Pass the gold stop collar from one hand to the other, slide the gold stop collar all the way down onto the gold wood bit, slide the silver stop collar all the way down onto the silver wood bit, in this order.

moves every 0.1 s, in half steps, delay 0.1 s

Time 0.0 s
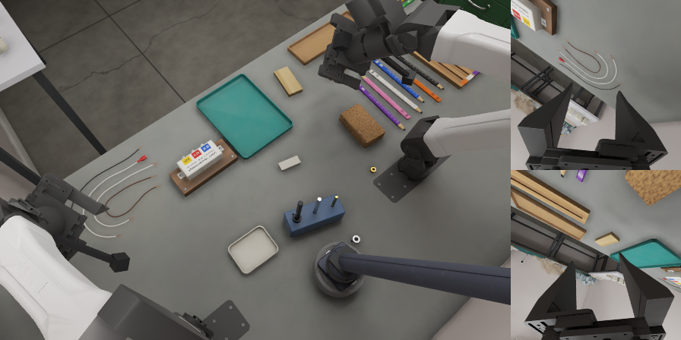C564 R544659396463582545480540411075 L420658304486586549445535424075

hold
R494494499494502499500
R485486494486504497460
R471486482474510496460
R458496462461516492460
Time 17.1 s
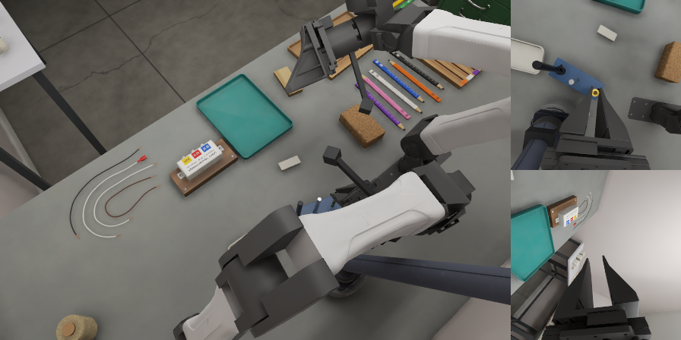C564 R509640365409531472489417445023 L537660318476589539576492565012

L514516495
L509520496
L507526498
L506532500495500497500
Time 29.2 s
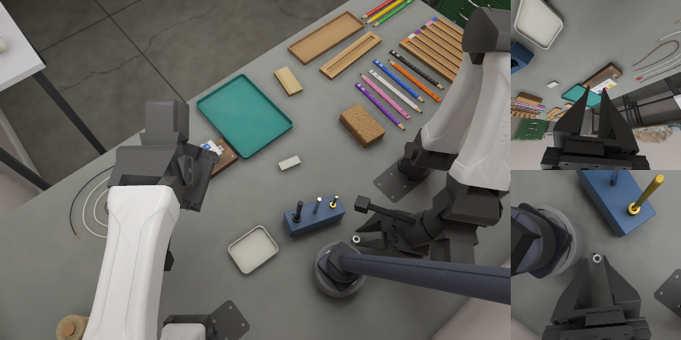C564 R543681310458590509506493600026 L467651314501591542404489527022

hold
hold
R500502502
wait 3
R498508500
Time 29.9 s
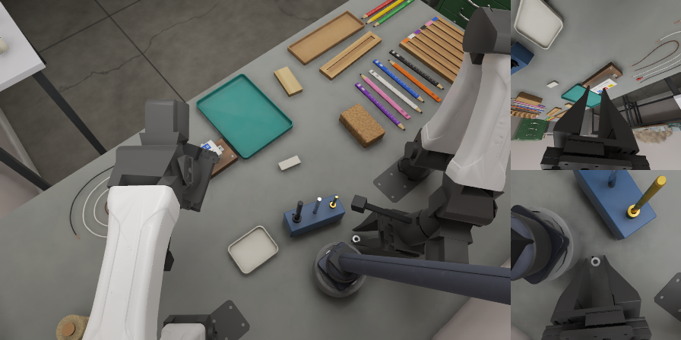C564 R543682310458590510506492600026 L467651314501591542404489527022

R498516500
R498514501502500500500
hold
hold
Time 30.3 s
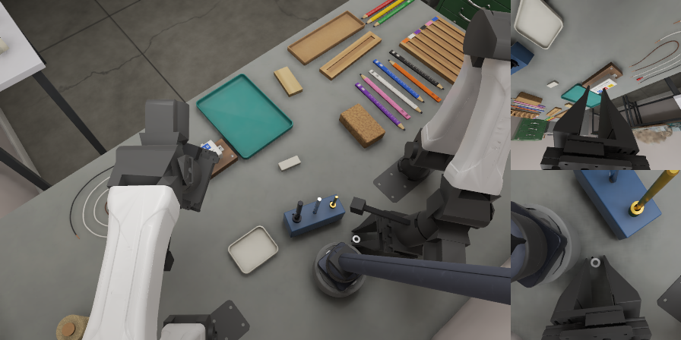C564 R543684310458590510506492599026 L467651314501591542404489527022

R498500501502500500486
hold
hold
R498500500500500502495
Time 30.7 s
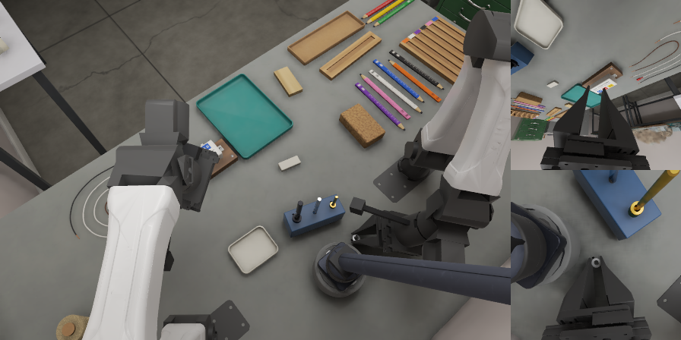C564 R543684310458590510506492599015 L467651314501591542404489527022

hold
R498500501500500500495
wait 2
R497478497498506500500
R494456499494516499500
R490436508484544496500
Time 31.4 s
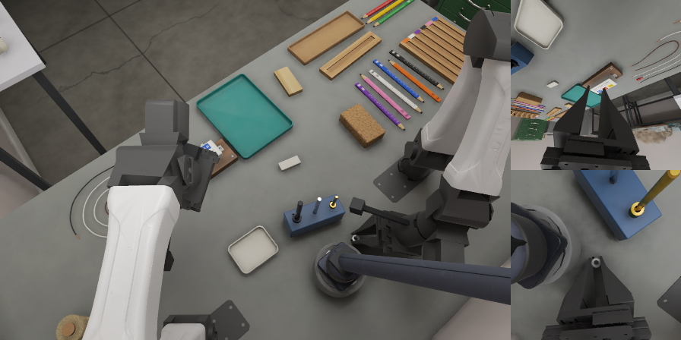C564 R543682310459591511509492599015 L467651314501591542404489527022

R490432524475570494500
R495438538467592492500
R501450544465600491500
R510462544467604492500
